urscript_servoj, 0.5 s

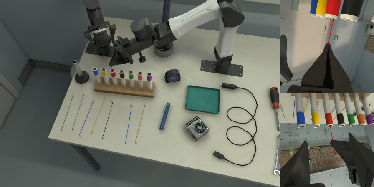R joints 28 -56 122 69 89 -2, 184 -230 204, 61 36 -70, -50 86 0, 75. L joints 69 7 111 -10 97 2, 265 -173 192, 45 -84 -30, 88 48 -1, 1. Camera 823 112 1031, -46 -15 -87, -22 97 -5
servoj([0.4917, -0.9769, 2.1267, 1.2023, 1.5467, -0.0266]) # right
rq_move(0) # right
servoj([1.1979, 0.1192, 1.9295, -0.1702, 1.6890, 0.0436]) # left
rq_move(253) # left

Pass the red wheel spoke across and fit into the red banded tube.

servoj([1.1979, 0.1359, 1.9836, -0.2494, 1.6890, 0.0436]) # left
rq_move(255) # left
